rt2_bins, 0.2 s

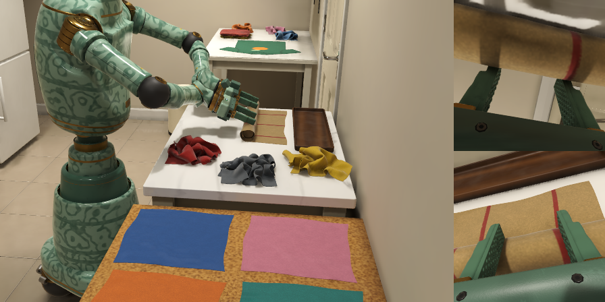R 617 -94 883, 93 0 -37, -1 -100 -1, 60. L 620 88 883, 93 0 -36, 0 100 1, 59. Base. Camera 663 -1793 1461, -7 92 -38, 100 8 2

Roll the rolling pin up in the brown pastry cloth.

0 129 128 127 128 128 128 116 129 128 128 128 128 128 118 128 128 128
